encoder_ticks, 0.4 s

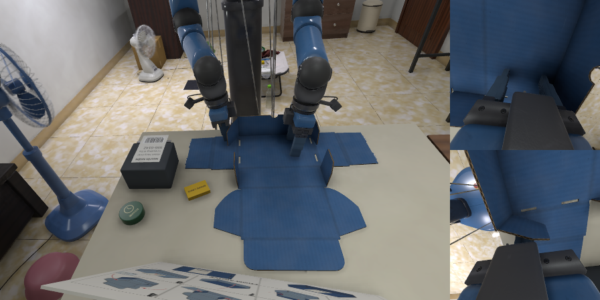R joints -17 8 81 9 -87 -72, 465 -64 819, 0 16 -99, 100 -2 -1, 0. L joints -7 14 73 8 -86 -84, 512 133 816, 0 -13 -99, -100 1 0, 64. Torso joints 769. Base. Camera 1109 -7 1323, -75 -8 -65, -4 100 -8
1856,2142,2971,2148,1056,1223,0,1970,2204,2883,2135,1066,1091,64,769,0,0,2048

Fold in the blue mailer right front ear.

1833,2203,2890,2147,1080,1244,0,1972,2205,2862,2142,1086,1084,64,768,0,0,2048
